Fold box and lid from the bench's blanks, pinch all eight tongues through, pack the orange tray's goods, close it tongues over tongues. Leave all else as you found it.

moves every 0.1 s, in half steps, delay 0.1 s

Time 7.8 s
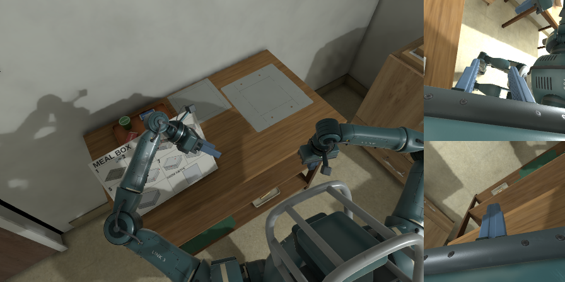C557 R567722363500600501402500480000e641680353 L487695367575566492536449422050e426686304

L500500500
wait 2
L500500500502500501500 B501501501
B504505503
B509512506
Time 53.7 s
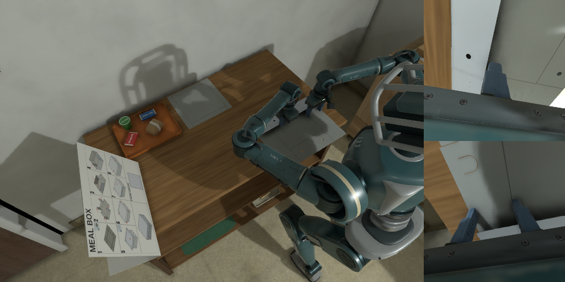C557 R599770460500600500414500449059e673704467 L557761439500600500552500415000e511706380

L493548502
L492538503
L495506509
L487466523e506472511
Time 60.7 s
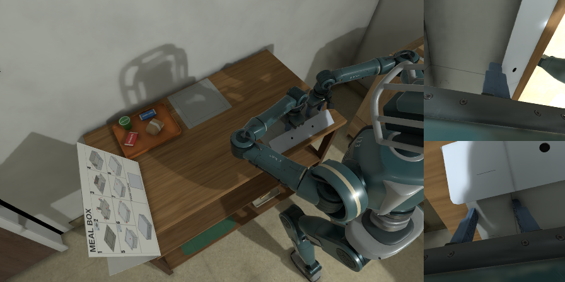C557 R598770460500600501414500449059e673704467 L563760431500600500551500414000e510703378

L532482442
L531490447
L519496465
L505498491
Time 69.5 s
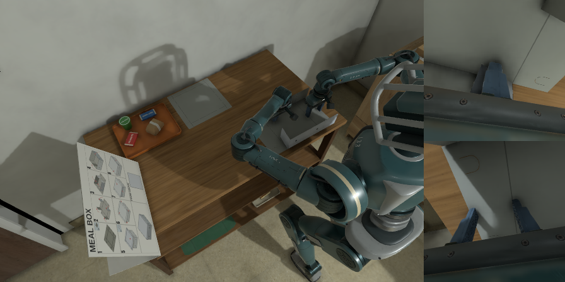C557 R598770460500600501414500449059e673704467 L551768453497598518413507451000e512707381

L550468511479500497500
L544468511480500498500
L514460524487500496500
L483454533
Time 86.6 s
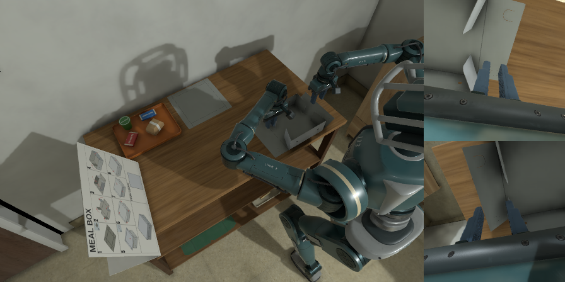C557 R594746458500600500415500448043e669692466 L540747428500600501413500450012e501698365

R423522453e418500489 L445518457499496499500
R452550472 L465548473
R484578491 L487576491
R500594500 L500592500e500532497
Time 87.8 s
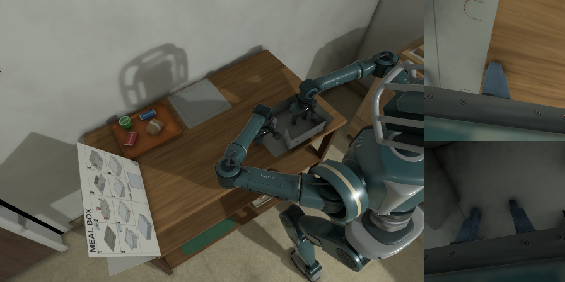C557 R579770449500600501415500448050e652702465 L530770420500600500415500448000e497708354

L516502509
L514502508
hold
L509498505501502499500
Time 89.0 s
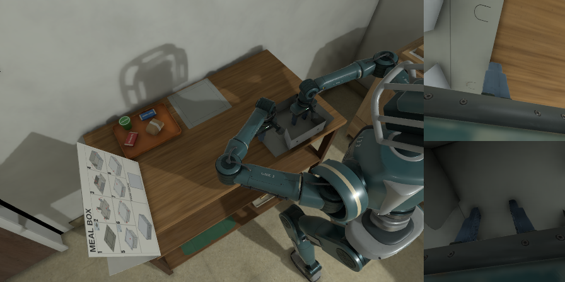C557 R579770449500600501415500448050e652702465 L531763420500600500414500448000e497705355

L506536505
L512512508
L512488508
L512474508
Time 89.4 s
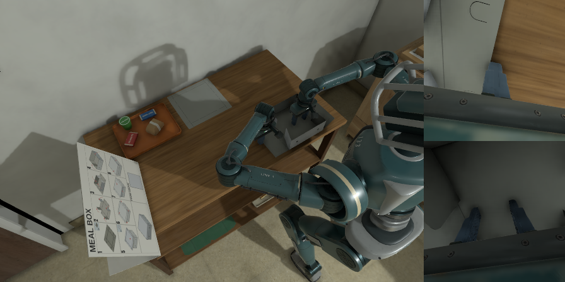C557 R579770449500600501415500448050e652702465 L532769421499600500415499448000e498708355

L519462512
L525456515
L538454521
L548456528
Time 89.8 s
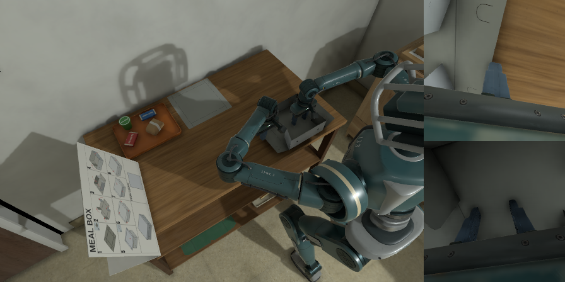C557 R580770449500600501415501448050e652702465 L534761423499600499415499448000e498705358

L562468536
L567484540501500499500
L548490531
L523494516
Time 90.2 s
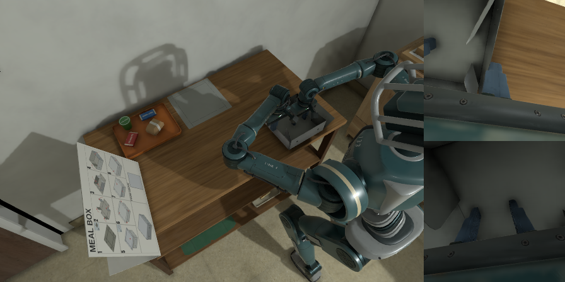C557 R580770449500600501415500448050e652702465 L547755430500600500414499448000e503702368

L486492492
L458486475
Re500504500 L438482464e471486440
R499502499500500500460 L441482464500500500526
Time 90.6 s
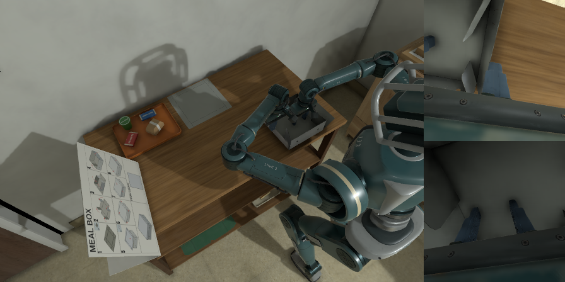C557 R580770449500600501415500448050e652702465 L542752427500600500414500448000e502702367

R500464497499500501460 L462478479
R501418499499500501460 L491472492499494499500
R501388501500500500460 L534474499500466500500
R504394504500506500500 L569484499499434501500
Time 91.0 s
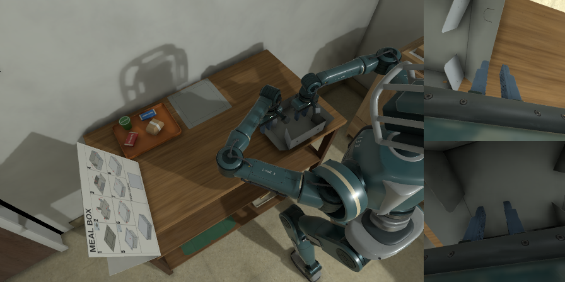C557 R580759449500600500415500448027e653699465 L536747423500600500417500444025e499699359

R522430518495534506500 L588494500499418501500
R544468535489566512500 L589496501501414501500
R555488546485582513500 L589498501501412501500
R555490546482586511500 L588502500501414501500
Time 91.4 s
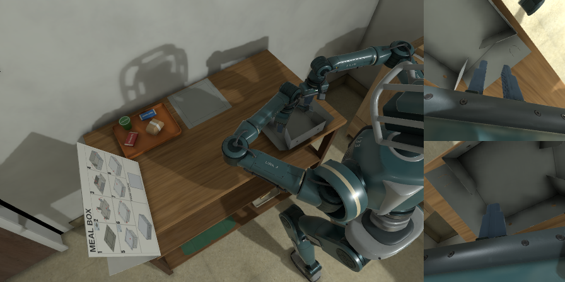C557 R584746452495600497405495470000e661692466 L552746423500600500454500411026e503697368

R555490546479584511500e589504498 L586506498501414501500e537490554
R557492545478584509500 L586510498501414501500e539490552
R557492545475584507500 L588512500500414500500e547490555
R555492546473582505500 L582514500500418500500e546500551
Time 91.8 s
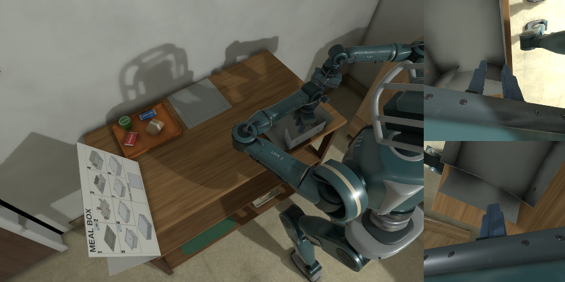C557 R597744463482598489409488540000e681693466 L573747423499600500523500403026e511695380

R554490548472582504500 L551508501501448499500e529500530
R551492542470576503500 L517504499501480499500
R531496526480548501500
R512498511 L499500499500500500500
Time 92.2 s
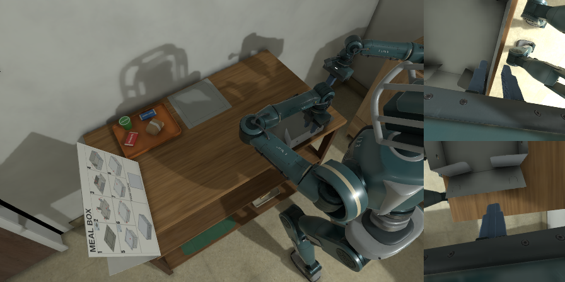C557 R608742472471594483446499584000e696696462 L582748423500600500552500415026e518695387

hold
hold
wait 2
L503526503
L507550504
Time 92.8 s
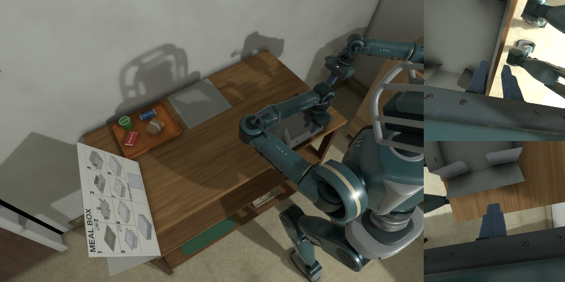C557 R609742473471594483448500585000e697696461 L582748423500600500552500414026e517695387

L507550504
L503530503500500500474
L500514500
hold
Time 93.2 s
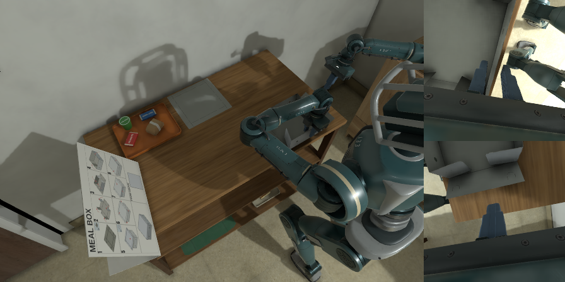C557 R609742473471594483448500585000e697696462 L583757424500600500552500414020e518699388

hold
hold
hold
L496500499500504500500
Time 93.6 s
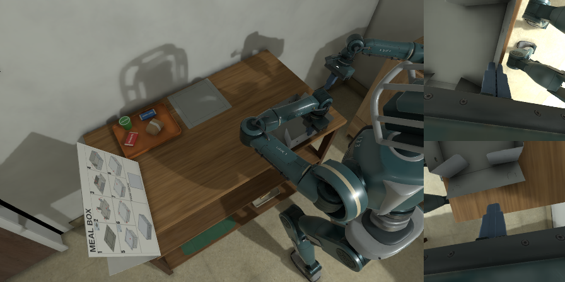C557 R609742473471594483448500585000e697696462 L583758424500600500552500414000e518700388

L480498492500526500500
L464496486500548500500
L454496485500558500500
L452498490499560499500
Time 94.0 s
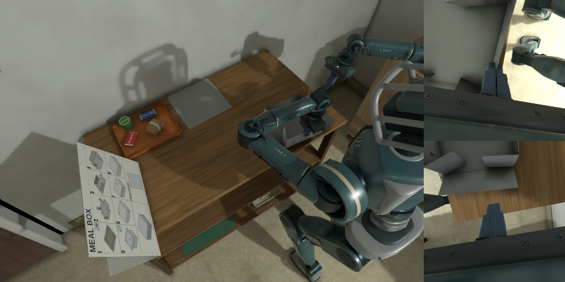C557 R609742473471594483448500585000e697696462 L579757422500600500536500407000e515699385

L450498498499562499500
L450500500499562499500
L451500506500562500500
L452500513500560500500
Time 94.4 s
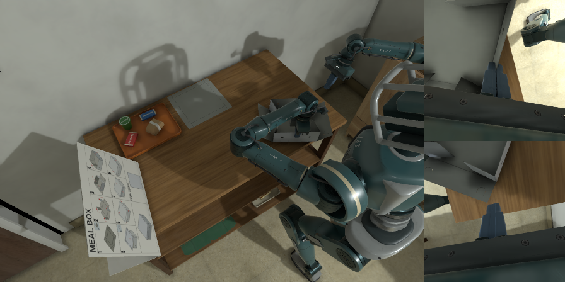C557 R609742473471594483448500585000e697696461 L569757421500600500492500400000e509700377

L454500520500560500500
L454500523500562500500
L459500527500562500500
L462500533500560500500e500496500
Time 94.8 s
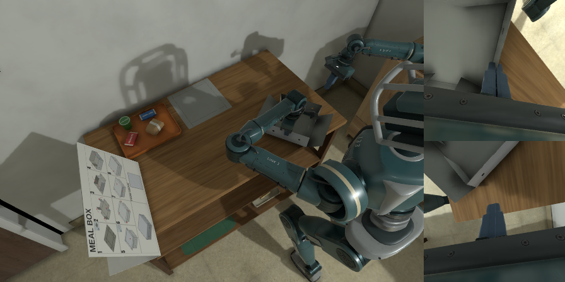C557 R609742473471594483448500585000e697696461 L559757424500600500449500414000e505700372

L466502537499560499500e503494503
L472504536500558500500
L483502525500538500500
L493500510500516500524
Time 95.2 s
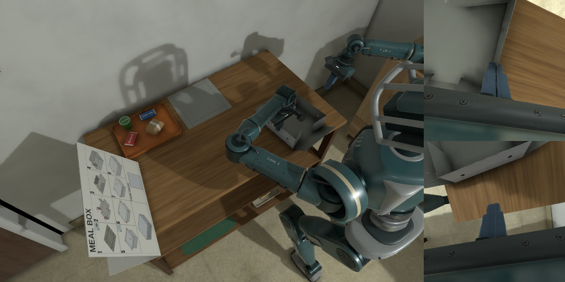C557 R609742473471594483448500585000e697696461 L551757432500600500418500443000e506700373

hold
hold
hold
hold
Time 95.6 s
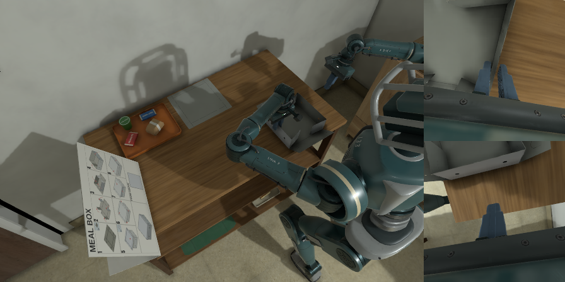C557 R609742473471594483448500585000e697696461 L550757433500600500414500449019e506700373

hold
L500494500
L500464500
L500438500
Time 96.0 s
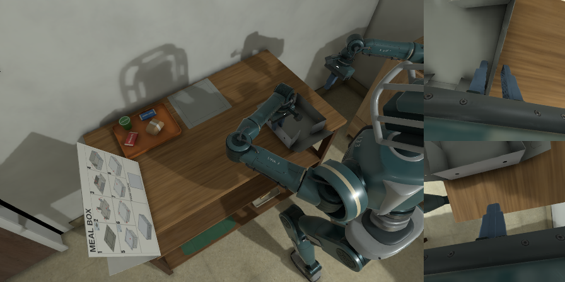C557 R609742473471594483448500585000e697696462 L550756433500600500414500449024e506700373

L501450499
hold
hold
hold
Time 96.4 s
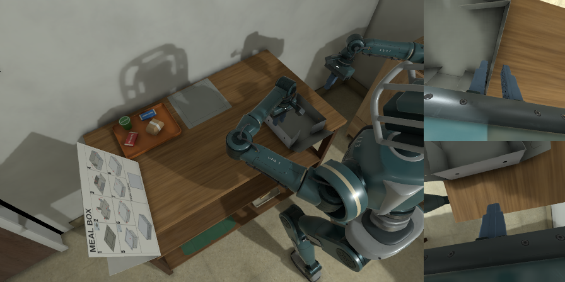C557 R609742473471594483448500585000e697696462 L550748433500600500414500449024e506695373

R453502483505504510500 L500492500500500500476
R405504467509508517500 L499486507500498497500
R382506456512508519500e433496519 L485484540505496480500
R382506459512510519500 L472486577510492463500
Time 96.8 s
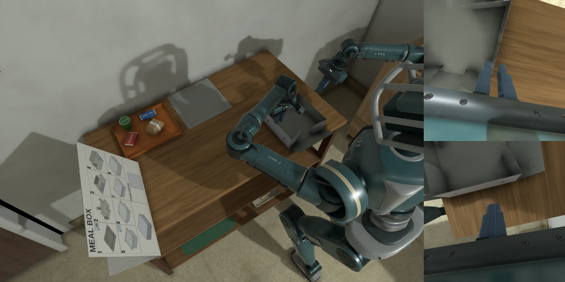C557 R596743468463592488451492587000e693696463 L550746434502600501414502449008e506695373

R382506459513510521500 L464490595511490456500
R384510460514508521500 L464496598512490454500
R385510459512508522500 L465500599511490453500
R388512462511508521500 L465504596510490454500
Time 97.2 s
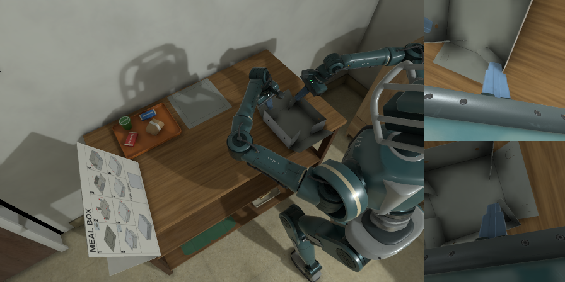C557 R572744460450587499459478588000e677696466 L542745453533594509424532444000e507701375

R407512468509508517500 L473506579508492461500
R428510474506506514500e443502496 L478508562507494471500
R438506478506504514500 L481508553506496476500
R447504484506504511500 L485508546505496480500
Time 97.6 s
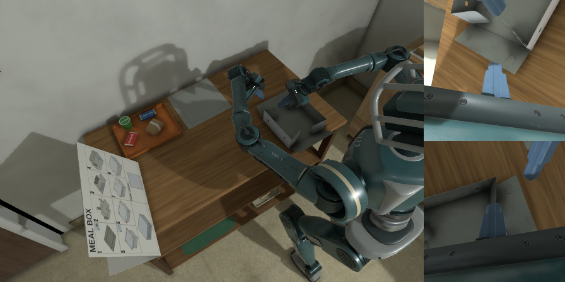C557 R554747453441580506466468589000e661698466 L536746469556582516438553442000e516706385

R470506488 L492506526502496489500
L500500508503498497500
hold
hold
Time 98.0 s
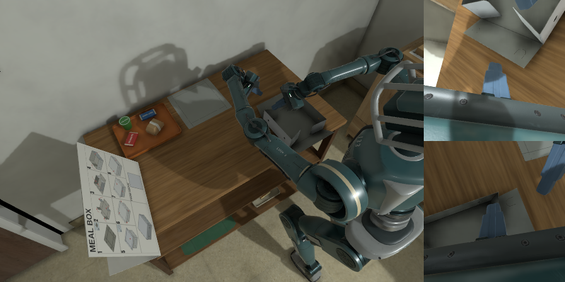C557 R548747451438578509469465588000e655699465 L535747473561577519443559443000e523706392

R500526503 L499534501
R502552504 L497566503
R503564503 L497584503
R503558503 L497574500
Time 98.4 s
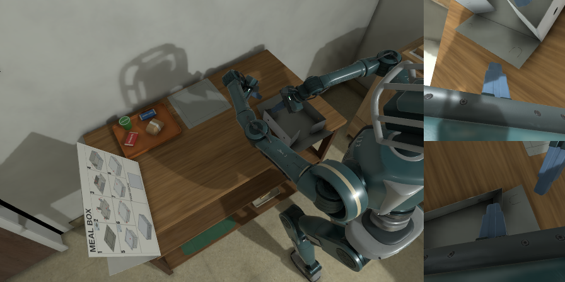C557 R548754452438578509469465588000e655702465 L534756474561577518443559442000e524709392

R500536506 L504544493
R496514507 L509510484500500500500
R496500507 L512486476
R496498507 L513476474
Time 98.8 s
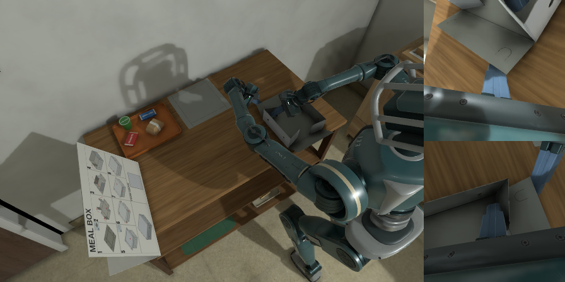C557 R548761453438578509469465588000e655706465 L536763471561577518443559443000e523715390

R496498507 L516470471
R496500504 L517468470
R497500503 L517472470
R497500503 L517480472
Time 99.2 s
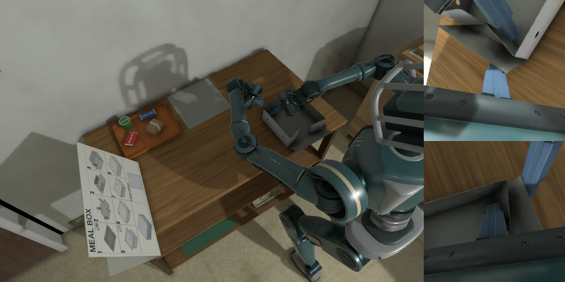C557 R547761454438578509469465588000e654706465 L539757465561577519443559443000e514715382

R497500503 L513498477
R497500503 L508512486
R499500504 L505516491
R499500504 L504510496
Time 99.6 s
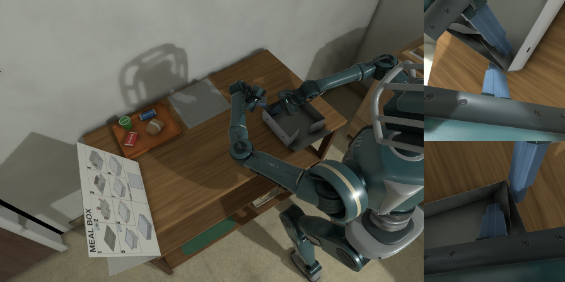C557 R547761455438578509469465588000e654707465 L541757461561577519443559443000e510716377

R499500504 L504508496
R497500503
R497500503 L501502496
L501500496
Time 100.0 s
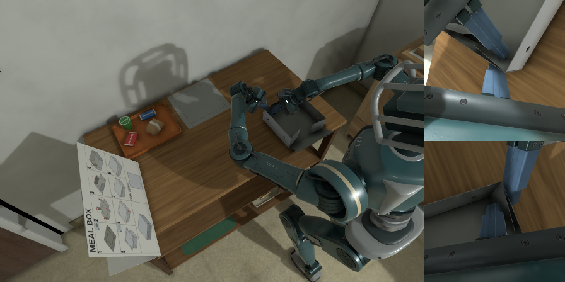C557 R547761455438578509469465588000e654707465 L542758461561577519443559443000e510717376

R499500501 L501500496
R500500503
R499500504 L501500499
L503500497
